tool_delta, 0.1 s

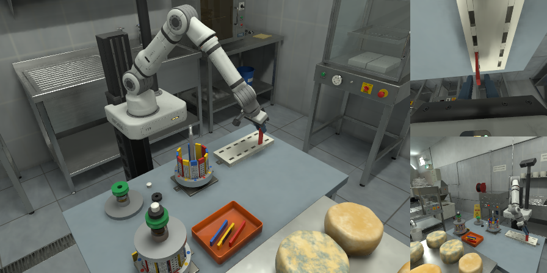R 224 674 1098, 39 87 31, -61 -1 79, 24. Base. Camera 777, -2 54 84, 100 4 0

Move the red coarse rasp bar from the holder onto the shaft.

R500499501500500500476 B500500500
